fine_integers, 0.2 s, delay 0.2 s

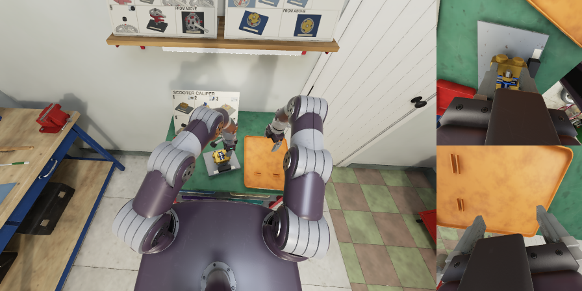R 545 -274 140, 1 0 -100, 95 32 1, 94. L 495 -32 109, 0 0 -100, -95 -32 0, 40. Base. Camera 15 1 920, 54 2 -84, 4 -100 0
54541,-27418,14008,18258,25489,113,9400,49457,-3152,10949,25497,-18274,-20,4014,0,0,0

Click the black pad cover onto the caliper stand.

54515,-27403,14027,18256,25485,116,9400,47923,-2831,11980,28214,-13768,-41,9400,3,4,-1
